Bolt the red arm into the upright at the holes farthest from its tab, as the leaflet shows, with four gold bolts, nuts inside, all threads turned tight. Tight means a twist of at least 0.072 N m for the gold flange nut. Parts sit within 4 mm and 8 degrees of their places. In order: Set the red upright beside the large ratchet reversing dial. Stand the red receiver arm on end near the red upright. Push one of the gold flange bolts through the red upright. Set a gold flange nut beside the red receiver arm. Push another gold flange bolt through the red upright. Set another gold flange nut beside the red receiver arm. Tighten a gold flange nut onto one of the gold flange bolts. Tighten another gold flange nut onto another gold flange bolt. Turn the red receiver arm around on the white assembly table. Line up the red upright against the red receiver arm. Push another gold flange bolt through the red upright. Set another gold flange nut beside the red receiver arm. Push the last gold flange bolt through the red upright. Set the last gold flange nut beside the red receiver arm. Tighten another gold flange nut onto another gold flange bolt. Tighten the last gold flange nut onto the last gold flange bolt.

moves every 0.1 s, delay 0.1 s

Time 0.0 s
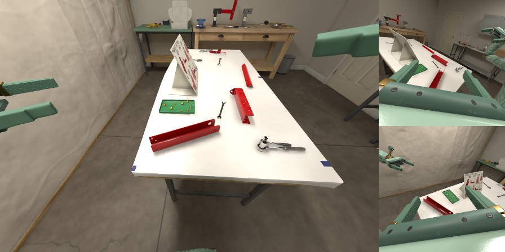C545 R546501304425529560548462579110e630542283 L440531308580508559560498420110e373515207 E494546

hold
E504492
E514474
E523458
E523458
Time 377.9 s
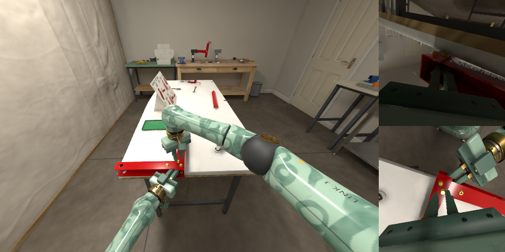C535 R493609346503600497418501443018e549553304 L493619346549500587413503549010e438617232 E500535

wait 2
R499500499500491500489
R499501499499480500500
R498502499499468501500
R498503499499459501500
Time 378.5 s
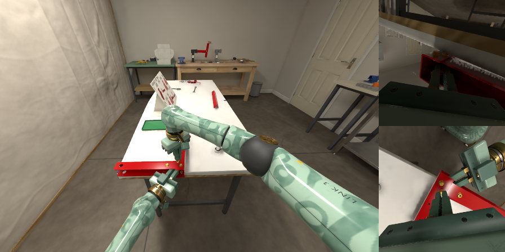C535 R492609346503600497432500427003e548553304 L493619346549500587413503549010e438617232 E500535

R497503499499454501500
R497503500499454500500
R498502499499464500500
R499501499499476500500
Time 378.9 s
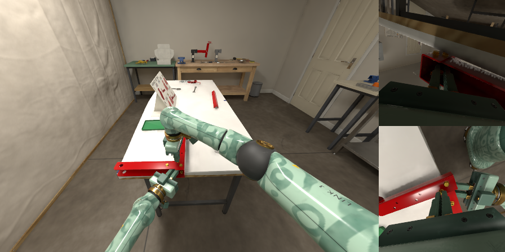C535 R491611346503600497492498400003e546556303 L493619346549500587413503549010e438617232 E500535

R500500500500488500500
hold
hold
R500500499500500500500
R500501499
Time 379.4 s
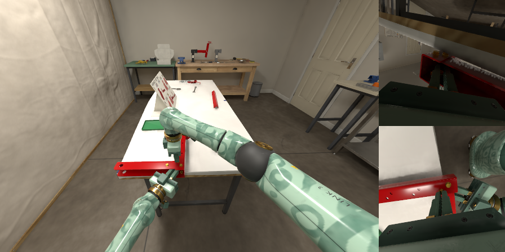C535 R491611346503600497508497400003e545557302 L493619346549500587413503549010e438617232 E500535

R500502500
R500502500
R500502499
R500499499
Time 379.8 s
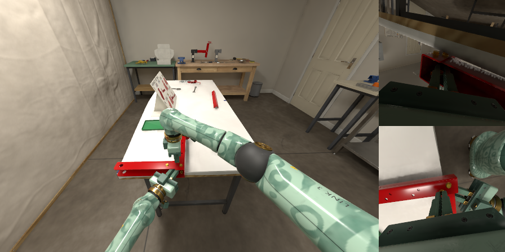C535 R491612346503600497508497400004e545557302 L493619346549500587413503549010e438617232 E500535

hold
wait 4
R500500500500500500514
hold
hold
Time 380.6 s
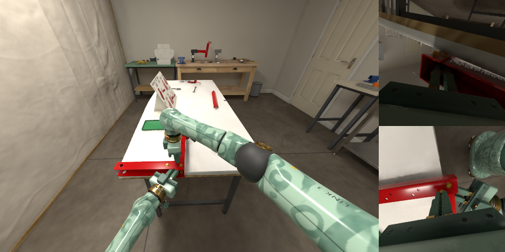C535 R491612346503600497508497400012e545557302 L493619346549500587413503549010e438617232 E500535

R499499499
hold
hold
hold
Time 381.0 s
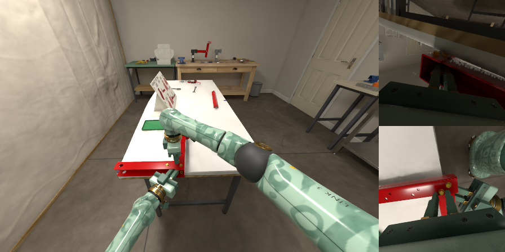C535 R491612346503600497508497400017e545557302 L493619346549500587413503549010e438617232 E500535

hold
R500499499
R500499499500500501500
R500500500
R501502500
R500502499
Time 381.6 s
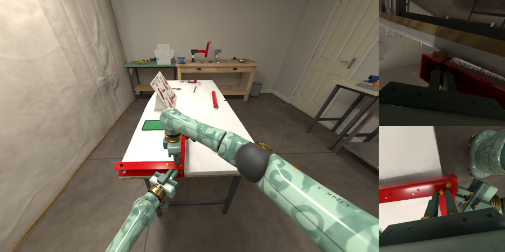C535 R491612346502600497508497400017e545557302 L493619346549500587413503549010e438617232 E500535

R500501499
hold
hold
R501500500500500500483
hold
